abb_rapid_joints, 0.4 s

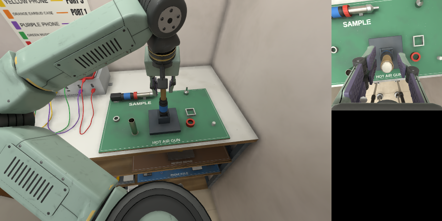R joints -60 106 52 126 71 102 114, 599 -45 1010, 32 -3 -95, -11 -99 0, 39. Torso joints 571. Camera 235 -10 1300, 67 -8 -74, -12 -99 0
MoveAbsJ [-60.4,105.5,52.1,125.9,71.5,101.9,114.0], vmax, fine, tool0;
g_MoveTo 39.1;
Set_torso [571.4];

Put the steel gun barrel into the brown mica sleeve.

MoveAbsJ [-66.9,110.9,45.4,121.7,63.8,105.2,113.2], vmax, fine, tool0;
g_MoveTo 53.3;
